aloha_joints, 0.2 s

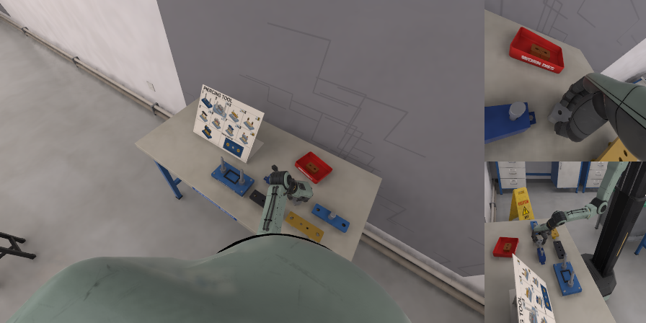R joints -13 8 88 -33 -79 65, 599 13 826, 0 0 -100, 64 -77 0, 34, tips 20 30 148, 30 83 150, 8 82 150, -13 49 71. Torso joints 742. Base. Camera 94 36 1713, 51 29 -81, 49 -87 0
[-0.222, 0.135, 1.536, -0.582, -1.377, 1.129, 0.29, 0.020, 0.030, 0.148, 0.030, 0.083, 0.150, 0.008, 0.082, 0.150, -0.013, 0.049, 0.071, 0.742, 0.000, 0.000, 0.000]

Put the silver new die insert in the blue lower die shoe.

[-0.226, 0.134, 1.598, -0.575, -1.425, 1.091, 0.17, 0.022, 0.059, 0.139, 0.028, 0.067, 0.146, 0.007, 0.068, 0.144, -0.013, 0.050, 0.068, 0.742, 0.000, 0.000, 0.000]
